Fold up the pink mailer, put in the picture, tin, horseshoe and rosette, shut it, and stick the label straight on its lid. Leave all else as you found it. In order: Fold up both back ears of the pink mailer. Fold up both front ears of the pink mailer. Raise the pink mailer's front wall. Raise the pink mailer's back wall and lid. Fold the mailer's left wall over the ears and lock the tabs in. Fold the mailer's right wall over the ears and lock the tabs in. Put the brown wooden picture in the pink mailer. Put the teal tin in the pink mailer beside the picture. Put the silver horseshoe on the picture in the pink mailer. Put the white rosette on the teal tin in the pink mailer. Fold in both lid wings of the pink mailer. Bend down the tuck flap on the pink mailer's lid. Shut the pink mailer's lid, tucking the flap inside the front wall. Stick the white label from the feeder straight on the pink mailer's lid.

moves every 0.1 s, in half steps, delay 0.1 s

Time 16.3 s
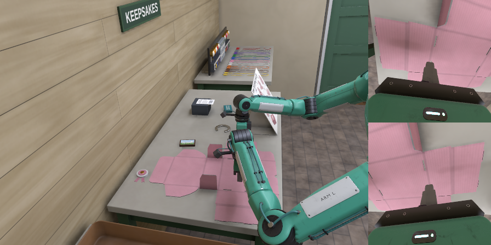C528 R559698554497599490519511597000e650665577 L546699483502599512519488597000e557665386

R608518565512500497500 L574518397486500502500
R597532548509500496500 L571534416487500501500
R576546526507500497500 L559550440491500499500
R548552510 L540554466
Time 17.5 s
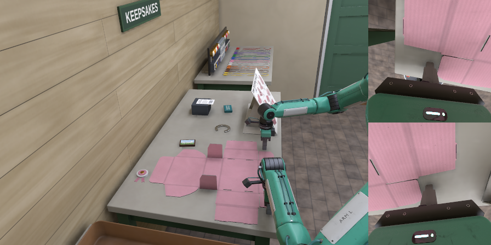C528 R589717569500600500520500598000e681665586 L568718457500600500519500598000e567672365

R493506464 L503506533
hold
L501506508503500501500
hold
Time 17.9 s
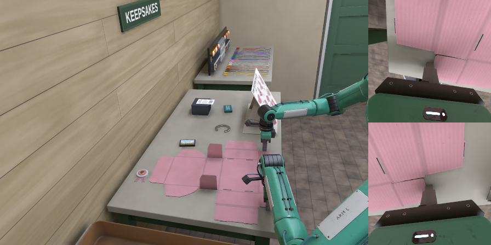C528 R588717565500600502520498598000e679667584 L568718462500600499519501598000e567674370

L501504508
R496502486 L500502511
R496496486 L501496513
R496486484 L501484513e493492509
R497472482498498501500 L504472514503500501500
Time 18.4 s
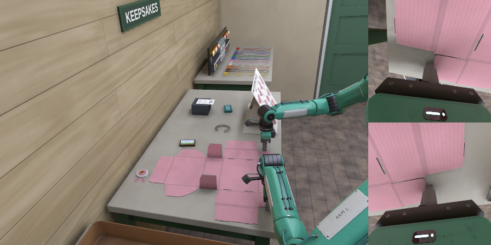C528 R588717565501600502520498598000e679667584 L568718462500600498519502598000e567674371

R498460475504498500500 L508460518496500502500
R497458468510500498500 L508454525490500502500e470478552
R494458466512500497500 L509454531488500503500e459464561
R495458472516500497500 L505460528486500504500e457458562
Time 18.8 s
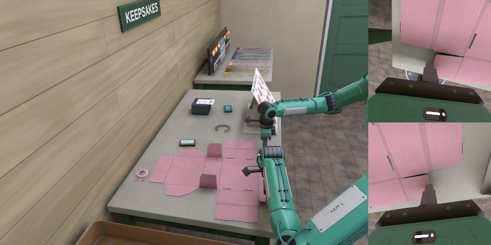C528 R588710562502600507520492598000e676665585 L569711465499600492519508598000e562670378

R496464469514500496500e460488504 L506464525486500504500e464458559
R496472476510500498500e467476510 L506472519490500502500e469458544
R501486502494500501500e500478515 L499488494506500499500e477462486
R508506529477500503500 L494506466522500495500e485470424
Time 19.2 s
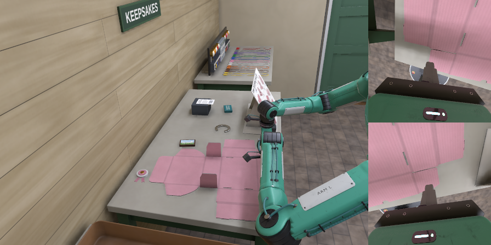C528 R586703557503598517520483597000e668663585 L570704471497598483519517597000e554661390

R512526545468500507500 L493528449532500493500e507490384
R514544548466500508500 L493546447536500493500e528506373
R510556539466500508500 L494558459534500492500
R505556517468500507500 L496556480532502493500
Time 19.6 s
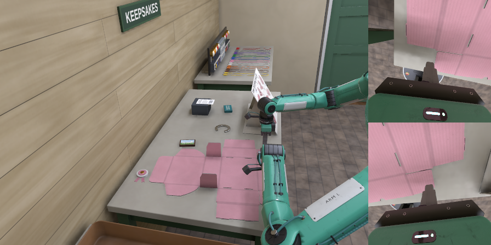C528 R588708566500600496520504598000e679660589 L568709462501600504519496598000e555658368

R498532490462500508500 L501532508540500492500
R495502467452500510500 L508502529548500490500
R493480457455502511500 L509478537546500491500
R493468457463502509500 L510466539539500494500
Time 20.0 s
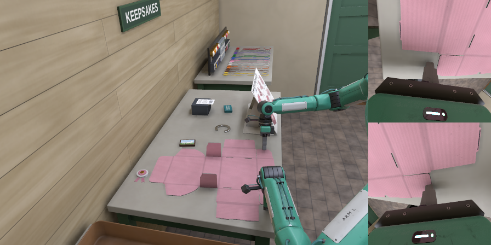C528 R588715565494594466518534592000e685663587 L568716463507594533518466592000e564661352

R491458454484500503500 L511458545
R491456447504500498500 L511458552497500499500
R488460436518500497500 L512460564482500503500e457502603
R487470423526498495500 L516470574475500506500
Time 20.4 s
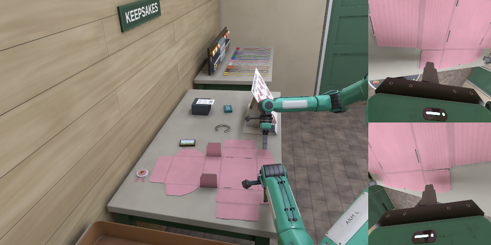C528 R586707554491588453518548586000e684664586 L570708473510588547517452586000e564663355

R484492417520498496500 L518492579480500504500
R485516419510500498500 L518516577490500502500
R489532433 L514534564496500502500
R493540449 L511542545
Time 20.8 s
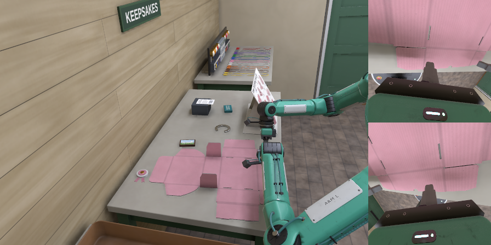C528 R582705537494594466519534592000e674668582 L573707490507594534518465592000e558665380

R497542468 L507540527
R498536481 L506534515
R499520492 L502520506
R500500496 L502502499
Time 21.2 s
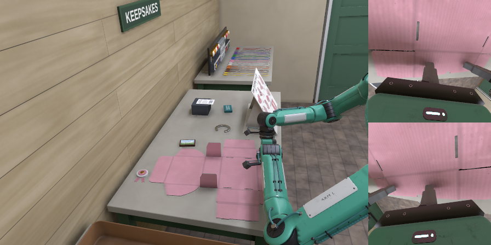C528 R581714530494594466519534592000e672673578 L575715498507594533519466592000e561669388

R501478497503500501500 L501478497498500501500e488486507
R500458500506500499500 L501458497494500501500
R500440500510500498500 L501442497492500501500
R501432497510500498500 L501432497490500502500
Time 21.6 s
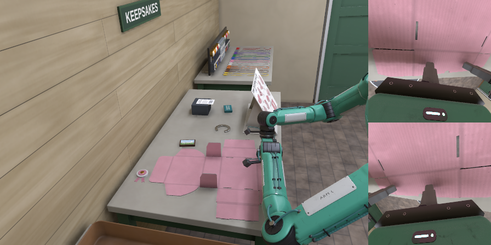C528 R581711529494595469519532593000e671672578 L575712498507595531519468593000e559667389

R501432497510500498500 L501430497490500502500
R502438499508500499500 L502438499492500501500
R501462497504500498500 L502462499494500502500
R501488497502500499500
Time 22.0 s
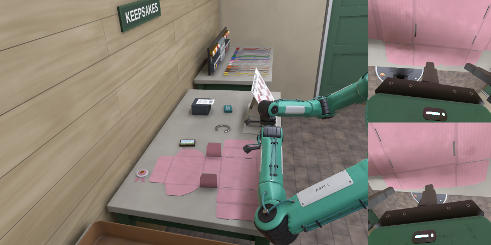C528 R581696530495597476519525595000e665668580 L575698498505597525519475595000e555661395

R501498497
hold
R502498504 L499500494
R505506526506500498500 L495506474494498501500
